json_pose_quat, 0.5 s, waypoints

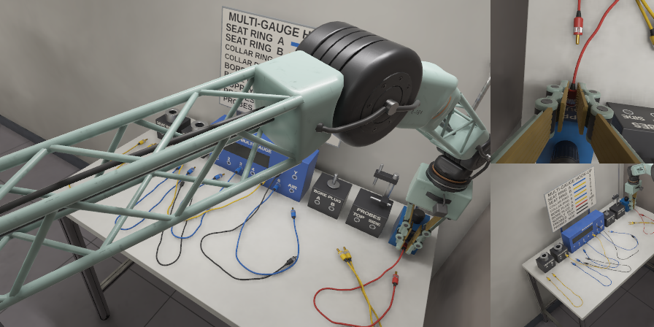R 950 -522 52, 0 0 -100, 0 100 0, 13. Base. Camera 193 -384 754, 70 37 -62, 52 -85 8
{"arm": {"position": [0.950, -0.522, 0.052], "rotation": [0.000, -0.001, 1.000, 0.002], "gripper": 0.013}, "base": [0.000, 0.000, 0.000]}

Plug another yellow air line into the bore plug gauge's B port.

{"arm": {"position": [0.950, -0.522, 0.057], "rotation": [0.008, -0.001, 1.000, 0.001], "gripper": 0.028}, "base": [-0.001, 0.000, 0.000]}
